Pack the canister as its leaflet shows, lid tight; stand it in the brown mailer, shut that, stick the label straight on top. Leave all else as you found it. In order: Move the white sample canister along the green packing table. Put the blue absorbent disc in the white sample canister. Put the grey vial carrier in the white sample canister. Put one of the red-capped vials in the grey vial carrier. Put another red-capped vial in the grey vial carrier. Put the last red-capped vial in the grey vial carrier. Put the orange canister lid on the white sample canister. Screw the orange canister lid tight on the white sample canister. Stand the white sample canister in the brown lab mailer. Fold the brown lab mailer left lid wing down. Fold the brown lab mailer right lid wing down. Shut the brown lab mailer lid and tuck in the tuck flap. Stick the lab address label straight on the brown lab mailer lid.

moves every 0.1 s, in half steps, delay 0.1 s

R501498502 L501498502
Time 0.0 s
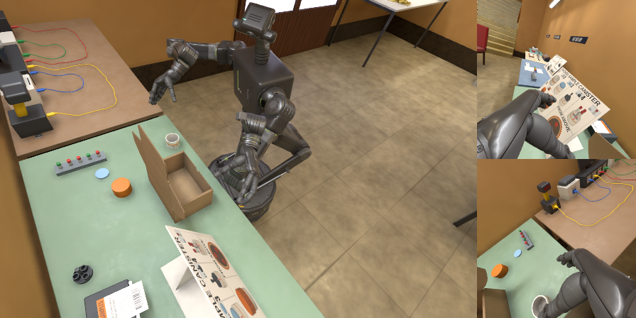C549 R442670468506562421409536522096t515488623i521606624m504606625r487607622l472604602e440661569 L516650351436551442438511578096t515512623i521394624m504394625r487393622l472396602e530707402

R503492501 L503492501e491494509
R504480503e505484502 L504480503e474482524
R504464503499500503500e511470504 L506464504499500503500e463464539
R504450503e513458505 L504450505e462450547
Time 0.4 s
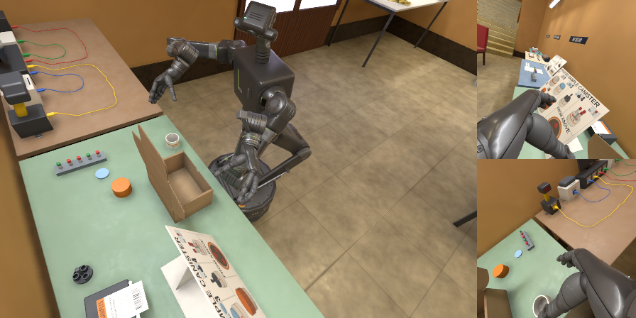C549 R443667468506562422409536522096t515488623i521606624m504606625r487607622l472604602e441659569 L516648351436551443439511578096t515512623i521394624m504394625r487393622l472396602e528705404

R504440503e515448504 L504442503e463436544
R503440501e515446504 L503440501e466432540
R501450502e513450505 L501450502e477442540
R500456500e514454507 L500454500e487448537
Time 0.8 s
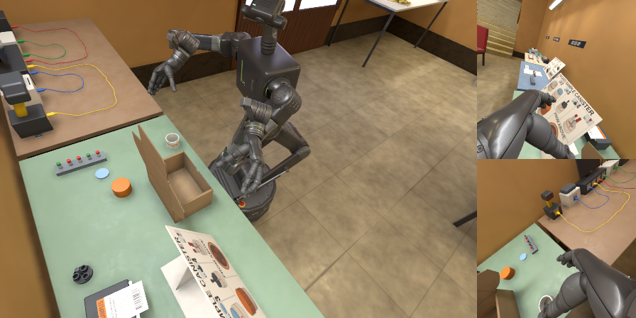C549 R443656468505561421409535522096t515488623i521606624m504606625r487607622l472604602e443650570 L516636352436550442439511578096t515512623i521394624m504394625r487393622l472396602e520693412

R501454502e514454507 L500454500e488448535
R501452502e511452506 L501452502e488446535
R501456502e511454506 L501456502e488448535
R501458502e511456504 L501456502e488448535
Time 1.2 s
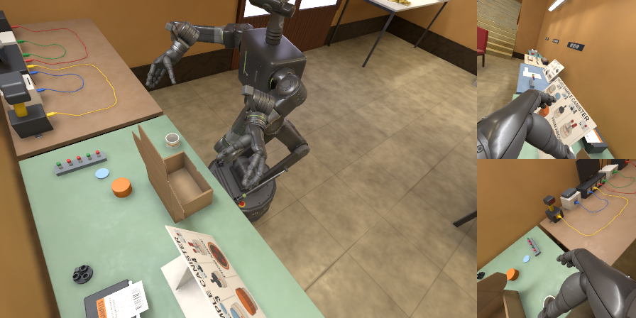C549 R443647468505562421409535522096t515488623i521606624m504606625r487607622l472604602e446640571 L516627352436551442439511578096t515512623i521394624m504394625r487393622l472396602e517682419

R501458502e511458504 L500458500e489448534
R500456500e510454502 L500456500e484442536
R500458500499500498500e508456503 L500460500e483442539
R500470500e509464505 L501468502499500498500e486448544
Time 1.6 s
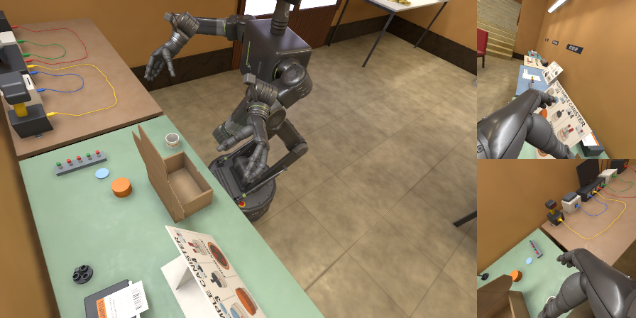C549 R443639468505562421409535522096t515488623i521606624m504606625r487607622l472604602e448631571 L516619351436551442439511578096t515512623i521394624m504394625r487393622l472396602e515670426

Le486464540
hold
R503500501
L502496499
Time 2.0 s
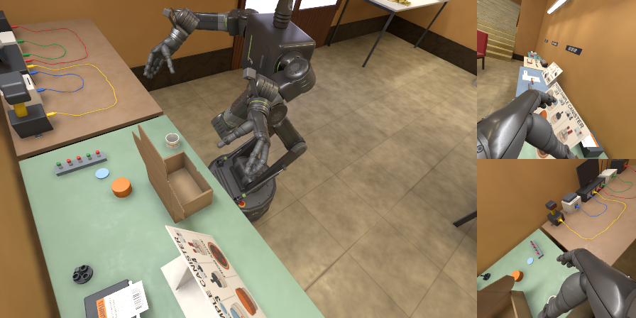C549 R442637468506561421409536522096t515488623i521606624m504606625r487607622l472604602e449626572 L516617352436551442439512578096t515512623i521394624m504394625r487393622l472396602e512663433

hold
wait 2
Rr500497501
Ri501500500m501500500r500476499l501488505
Ri502500500m502500500r501442481l505457504
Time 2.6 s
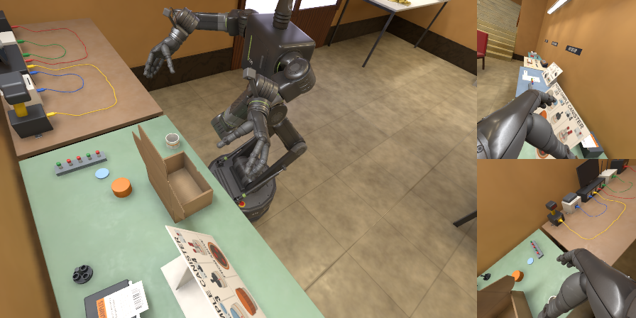C549 R442636468506561421409536522096t515488623i521606624m504606625r487606622l472604602e449626572 L516616352436551442439512578096t515512623i521394624m504394625r487393622l472396602e512663433

Rr502439455l507437481
Ri502500500r502460450l505449457
Rl503476457
Rr501499488
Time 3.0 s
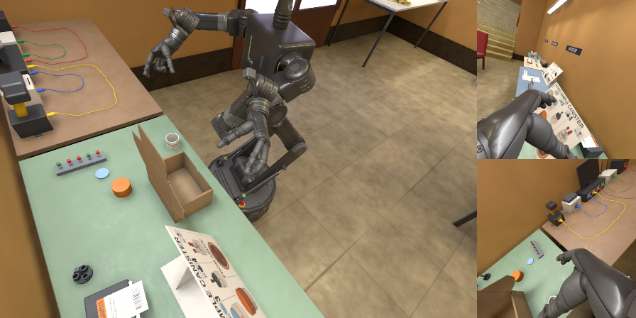C549 R442636468506561421409536522096t515488623i523605624m506606625r489541583l478541587e449626572 L516616352436551442439512578096t515512623i521394624m504394625r487393622l472396602e512663433

Rr501500497l501501491
R503498501r501500498
R505500497498500496500r500500498l500501497
R515504491495498489500r500500498
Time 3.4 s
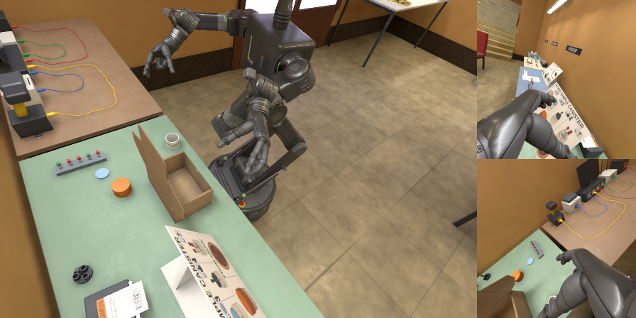C549 R442636468506561421409536522096t515488623i524605624m506606625r490539570l479538561e449626572 L516616352436551442439512578096t515512623i521394624m504394625r487393622l472396602e512663433

R528508480489498481500r500500498
R540512472482498471500e503518496
R554514464474496459500e505522497
R564514459470496446500r500501499e507528497
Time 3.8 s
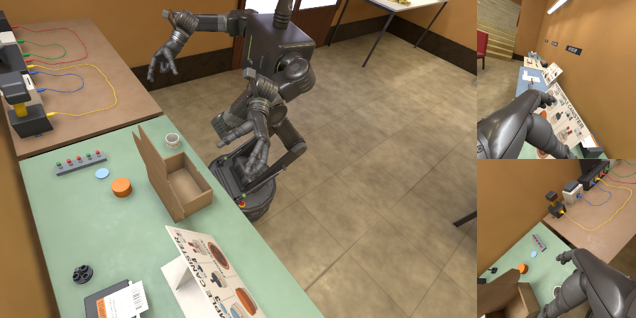C549 R447638464514554417414548518096t515488623i524605624m506606625r490539568l479539560e450629571 L516616352436551442439512578096t515512623i521394624m504394625r487393622l472396602e512663433

R578510454466498432500e508540494
R584502454465502421500e510544493
R588492456464504409500e514548491
R586478457462506396500e517552494
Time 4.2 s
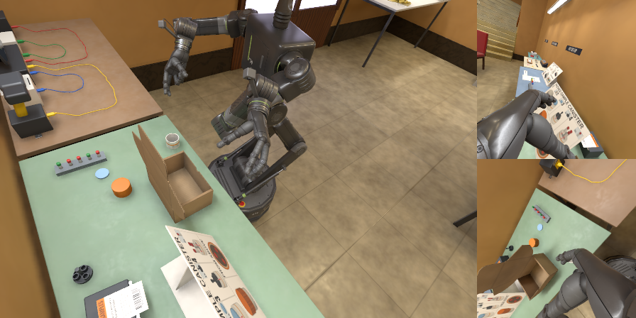C549 R463639455532524408444583502096t515488623i524605624m506606625r490540567l479539560e451636570 L516616352436551442439512578096t515512623i521394624m504394625r487393622l472396602e512663433

R581466462462510383500e522558494
R567454468466512372500e526562494
R550446474471512359500e531564494
R526442481474512351500e535566495
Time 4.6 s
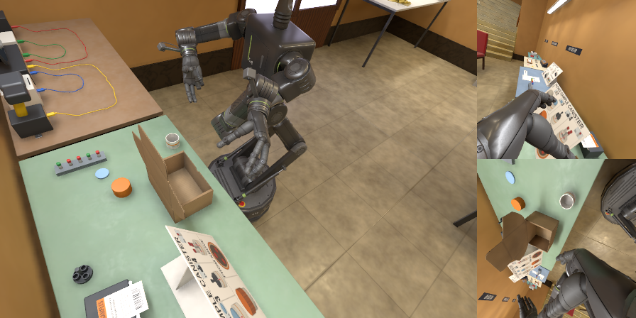C549 R478632447525477406517597481096t515488623i524605624m506606625r490540567l479539560e455647568 L516616351436551442439512578096t515512623i521394624m504394625r487393622l472396602e512663433

R499444487477512343500e540568496
R473456495480510339500e545568497
R447472501482510334500e550568498
R427494505482508331500e555568499
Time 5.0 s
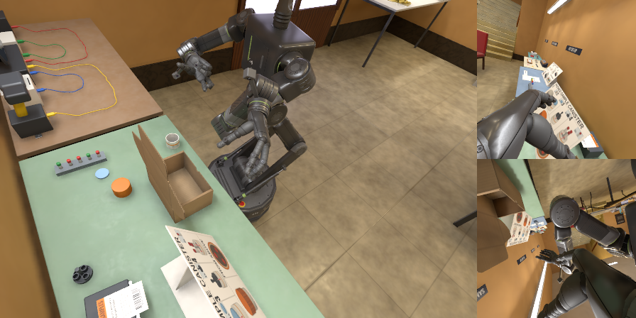C549 R477621444479459411589530465096t515488623i524605624m506606625r490540567l479539560e462659567 L516616351436551442439512578096t515512623i521394624m504394625r487393622l472396602e512663433

R414520510482508331500e559566499
R409548514481510332500e564562499
R411574518480512339500e566558500
R420598522479514347500e565552502
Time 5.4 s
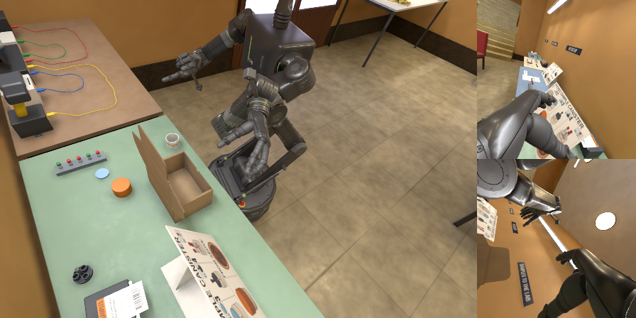C549 R460625446446498416560429463096t515488623i524605624m506606625r490540567l479539560e473671567 L516616351436551442439512578096t515512623i521394624m504394625r487393622l472396602e512663433

R431616526479518353500e563548503
R447628527481522361500e562540504
R465632530482524373500e559534503
R481634531484526386500e555530505
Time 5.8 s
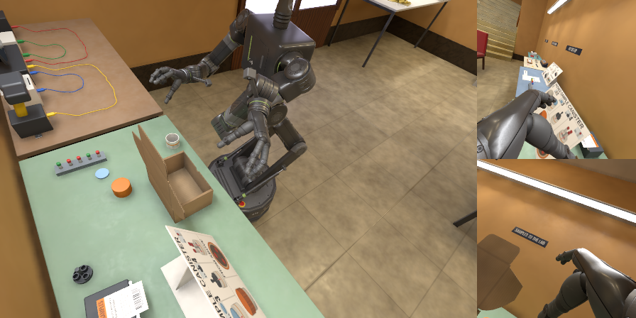C549 R446648450457540419466410474096t515488623i524605624m506606625r490540567l479539560e485680568 L516616352436551442439512578096t515512623i521394624m504394625r487393622l472396602e512663433

R497626532488526400500e548526504
R508616532491526411500e542522505
R515598528494522426500e537516503
R518580525496520440500e529512502
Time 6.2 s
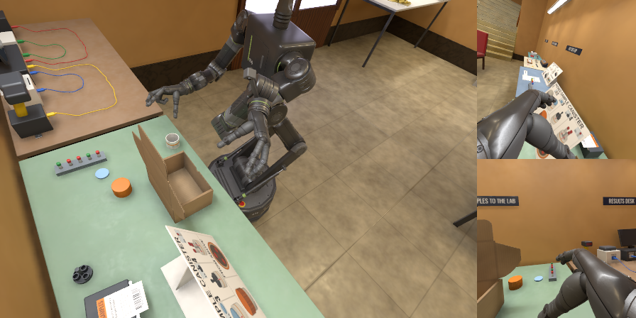C549 R445675456479556420411455492096t515488623i524605624m506606625r490540567l479539560e495686569 L516616352436551442439512578096t515512623i521394624m504394625r487393622l472396602e512663433

R517560518498516454500e522508501
R516544515500512467500e516506501
R509526509500506480500
hold
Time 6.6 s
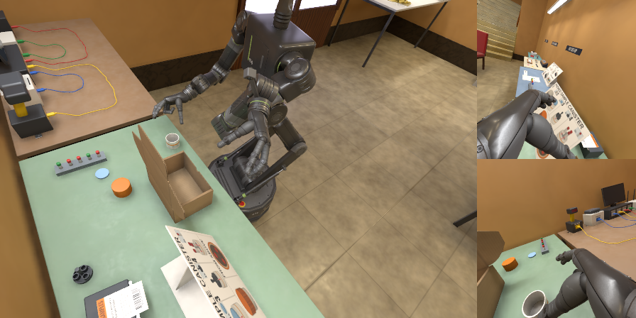C549 R449688460490559420401488503096t515488623i524605624m506606625r490540567l479539560e500688570 L516616352436551442439512578096t515512623i521394624m504394625r487393622l472396602e512663433

hold
hold
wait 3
R501496502
hold
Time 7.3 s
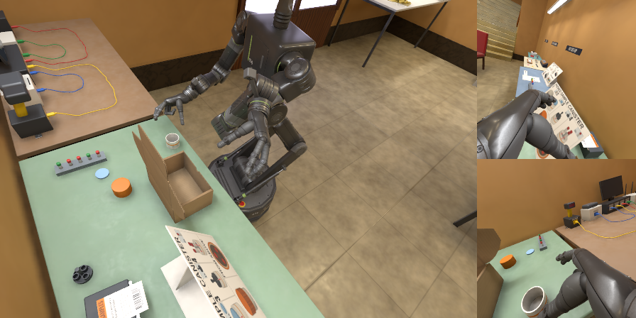C549 R450690461492560420400491504096t515488623i524605624m506606625r490540567l479539560e501688570 L516616352436551442439512578096t515512623i521394624m504394625r487393622l472396602e512663433

hold
hold
R508518494500496496500t500505501i500492501m500494500
R516538486499490489500t500511501m500489500
R519550480499484487500t500508501i500493501
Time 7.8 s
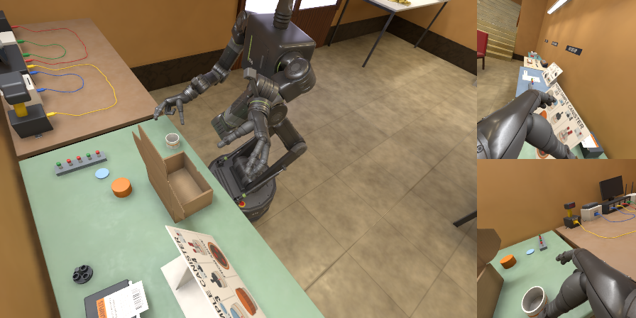C549 R450690460493560420400492503096t515489623i524604625m506605625r490540567l479539560e501688570 L516616352436551442439512578096t515512623i521394624m504394625r487393622l472396602e512663433

R516546482497484488500t500506500i500497500m500495500
R510528489t500503501i500497500r500500499
R503510496t500508501i500495500m500497500r500500498l500500498
Rt499500500i500499500m500499500r500500499l501500500
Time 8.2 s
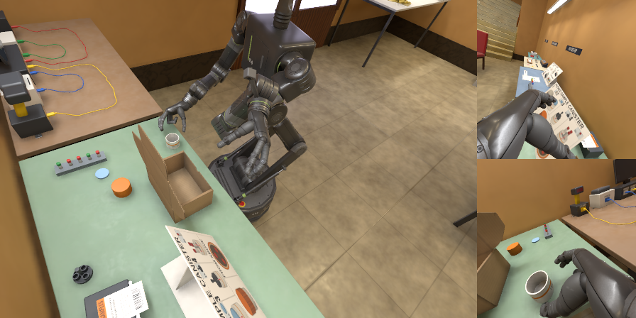C549 R454699457505559419400500494083t515498624i524596626m506596625r490540566l479539560e500688571 L516616352436551442439512578096t515512623i521394624m504394625r487393622l472396602e512663433

Rt500498500i500501500
Rt500496499r500500501l500500501
R502506490
R502518472e497504475
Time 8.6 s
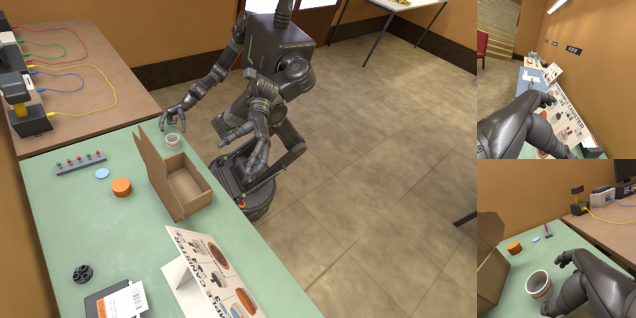C549 R454700457505559419400500494081t515499625i524595626m506595625r490540566l479539559e500688571 L516616352436551442439512578096t515512623i521394624m504394625r487393622l472396602e512663433

R505526458e500506462
R503528454e505508458
R504526461e510508460
R503522470e507506468
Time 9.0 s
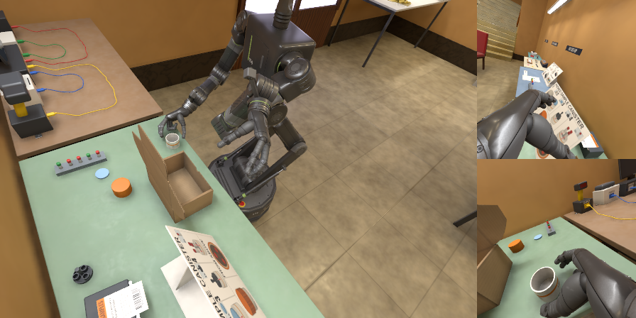C549 R454704450505559419400500494082t515498624i524595626m506595625r490540566l479539560e500689564 L516616351436551442439512578096t515512623i521394624m504394625r487393622l472396602e512663433

R502514481e506504480
R501506493e502502490
Re501500497
hold
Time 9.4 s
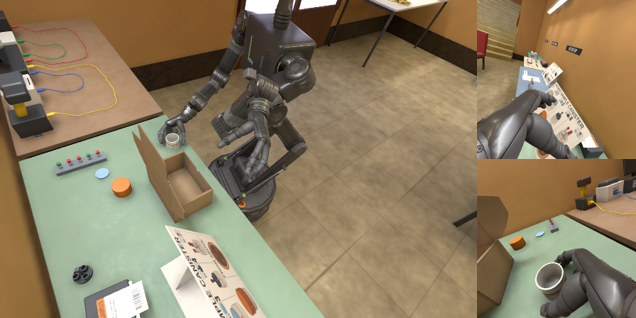C549 R455708445504559419400500494082t515498624i524595626m506595625r490540566l479539560e502690560 L516616351436551442439512578096t515512623i521394624m504394625r487393622l472396602e512663433

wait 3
Rt500506500i500496500m500495500
hold
Rt500506500i500496500m500495500
Rt500506500i500496500m500495500
